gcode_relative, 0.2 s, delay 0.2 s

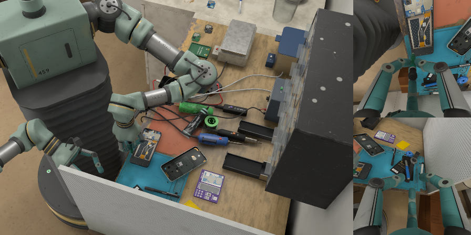R 411 -30 141, 71 50 -50, 49 -86 -15, 36, tips 0 -26 146, 23 13 147, -22 12 146. L 330 127 95, 0 0 -100, 46 89 0, 6, tips 0 14 146, 10 -5 147, -8 -3 146. Base. Camera 1015 -79 1259, -50 29 -82, 48 87 1

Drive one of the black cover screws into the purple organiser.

T1 G91 G1 X0.0 Y0.0 Z0.0 A0.0 B0.0 C0.0 S35.7
T2 G91 G1 X1.4 Y0.2 Z0.0 A0.0 B-0.1 C24.6 S33.2
